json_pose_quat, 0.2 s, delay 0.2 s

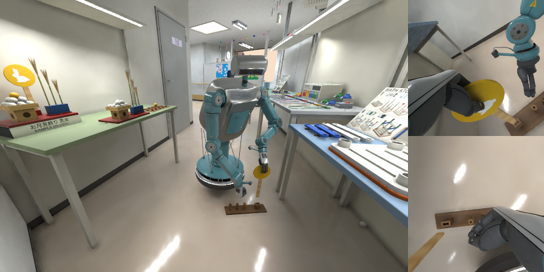R 356 -55 201, -11 85 -51, 7 -51 -86, 0, tips 14 41 123, 21 50 125, 4 49 125. L 407 53 379, 1 -2 -100, -84 54 -2, 4, tips 15 -37 124, 20 -55 126, 4 -56 125. Base. Camera 909 -847 1036, -75 55 -37, 59 80 -1
{"right": {"position": [0.356, -0.055, 0.201], "rotation": [0.492, -0.868, -0.058, 0.033], "gripper": 0.000, "thumb": [0.014, 0.041, 0.123], "index": [0.021, 0.050, 0.125], "middle": [0.004, 0.049, 0.125]}, "left": {"position": [0.407, 0.053, 0.379], "rotation": [0.000, -0.480, 0.877, -0.012], "gripper": 0.004, "thumb": [0.015, -0.037, 0.124], "index": [0.020, -0.055, 0.126], "middle": [0.004, -0.056, 0.125]}, "base": [0.000, 0.000, 0.000]}

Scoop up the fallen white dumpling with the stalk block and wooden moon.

{"right": {"position": [0.356, -0.055, 0.202], "thumb": [0.015, 0.044, 0.122], "index": [0.021, 0.048, 0.124]}, "left": {"position": [0.408, 0.054, 0.371], "rotation": [0.002, -0.480, 0.877, -0.014], "gripper": 0.000, "thumb": [0.017, -0.058, 0.116], "index": [0.020, -0.040, 0.119], "middle": [0.004, -0.051, 0.122]}, "base": [0.000, 0.000, -0.002]}
